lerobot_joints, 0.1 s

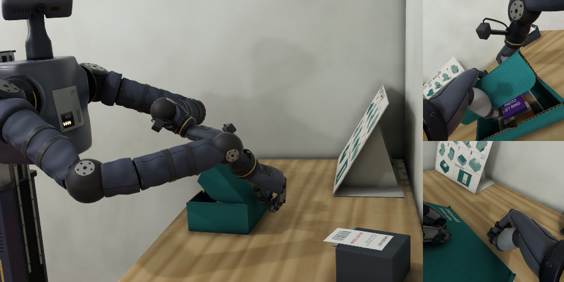R joints 59 21 -54 67 71 -56 18, 668 -34 63, -17 44 -88, 93 37 0, 0, tips 12 42 123, 22 49 125, 4 51 125, -13 51 122, -27 53 109. L joints 66 23 -77 116 16 -92 77, 546 8 129, 32 -2 -95, -95 5 -32, 74, tips 15 -8 125, 21 -96 125, 4 -97 125, -13 -95 122, -28 -94 107. Torso joints 665. Base. Camera 943 -1356 510, -29 93 -21, 96 28 -6
{"right_j1.pos": 59.1, "right_j2.pos": 21.1, "right_j3.pos": -53.7, "right_j4.pos": 67.2, "right_j5.pos": 70.7, "right_j6.pos": -56.1, "right_j7.pos": 18.1, "right_grip.pos": 0, "right_thumb_x.pos": 12.5, "right_thumb_y.pos": 41.5, "right_thumb_z.pos": 123.1, "right_index_x.pos": 21.5, "right_index_y.pos": 49.1, "right_index_z.pos": 125.3, "right_middle_x.pos": 4.1, "right_middle_y.pos": 50.5, "right_middle_z.pos": 125.2, "right_ring_x.pos": -13.0, "right_ring_y.pos": 51.2, "right_ring_z.pos": 122.0, "right_little_x.pos": -27.5, "right_little_y.pos": 53.3, "right_little_z.pos": 109.1, "left_j1.pos": 66.4, "left_j2.pos": 23.1, "left_j3.pos": -77.2, "left_j4.pos": 115.6, "left_j5.pos": 16.4, "left_j6.pos": -92.4, "left_j7.pos": 77.5, "left_grip.pos": 77, "left_thumb_x.pos": 15.3, "left_thumb_y.pos": -8.0, "left_thumb_z.pos": 124.9, "left_index_x.pos": 20.9, "left_index_y.pos": -96.2, "left_index_z.pos": 125.0, "left_middle_x.pos": 3.8, "left_middle_y.pos": -97.0, "left_middle_z.pos": 125.1, "left_ring_x.pos": -12.6, "left_ring_y.pos": -95.3, "left_ring_z.pos": 121.8, "left_little_x.pos": -27.6, "left_little_y.pos": -93.9, "left_little_z.pos": 107.4, "t1.pos": 664.9, "forward.pos": 0.0, "left.pos": 0.0, "turn_left.pos": 0.0}

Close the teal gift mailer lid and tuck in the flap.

{"right_j1.pos": 59.0, "right_j2.pos": 21.2, "right_j3.pos": -53.7, "right_j4.pos": 67.5, "right_j5.pos": 70.5, "right_j6.pos": -56.1, "right_j7.pos": 18.3, "right_grip.pos": 0, "right_thumb_x.pos": 12.7, "right_thumb_y.pos": 42.6, "right_thumb_z.pos": 122.2, "right_index_x.pos": 21.4, "right_index_y.pos": 48.3, "right_index_z.pos": 125.7, "right_middle_x.pos": 4.3, "right_middle_y.pos": 49.2, "right_middle_z.pos": 124.5, "right_ring_x.pos": -13.0, "right_ring_y.pos": 51.2, "right_ring_z.pos": 122.1, "right_little_x.pos": -27.4, "right_little_y.pos": 53.7, "right_little_z.pos": 109.1, "left_j1.pos": 66.4, "left_j2.pos": 23.0, "left_j3.pos": -77.0, "left_j4.pos": 115.3, "left_j5.pos": 17.5, "left_j6.pos": -92.4, "left_j7.pos": 77.2, "left_grip.pos": 62, "left_thumb_x.pos": 15.3, "left_thumb_y.pos": -10.0, "left_thumb_z.pos": 124.9, "left_index_x.pos": 21.0, "left_index_y.pos": -93.2, "left_index_z.pos": 125.0, "left_middle_x.pos": 3.8, "left_middle_y.pos": -96.0, "left_middle_z.pos": 125.1, "left_ring_x.pos": -12.6, "left_ring_y.pos": -94.3, "left_ring_z.pos": 121.8, "left_little_x.pos": -27.4, "left_little_y.pos": -93.6, "left_little_z.pos": 108.0, "t1.pos": 664.7, "forward.pos": 0.1, "left.pos": 0.0, "turn_left.pos": 0.0}
